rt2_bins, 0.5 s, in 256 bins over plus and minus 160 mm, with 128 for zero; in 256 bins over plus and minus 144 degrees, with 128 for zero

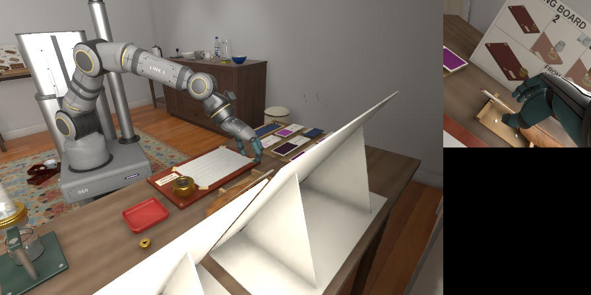R 509 387 833, -6 23 -97, 97 23 0, 33, tips 13 16 104, 18 62 105, 3 62 105. Base. Camera 967 54 1144, -78 42 -45, 50 87 -5

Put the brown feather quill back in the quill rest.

0 105 119 154 128 128 128 150 128 128 128 128 128 128 128 128 128 128 128 128
